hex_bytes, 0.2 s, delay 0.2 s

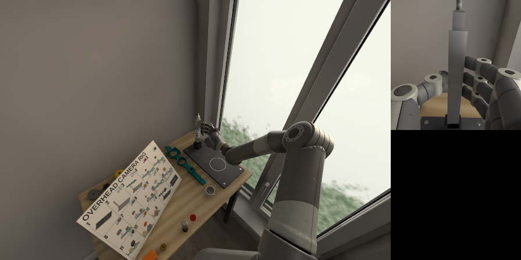R 24 647 758, -65 0 76, 76 0 65, 18, tips 0 -23 174, 30 19 178, 0 19 178, -30 19 178. Base. Camera 832, 0 65 76, 100 0 0

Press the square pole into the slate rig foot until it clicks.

7C07FE802800800800FAC8008008008007F67F48007F67F4800800800800800800
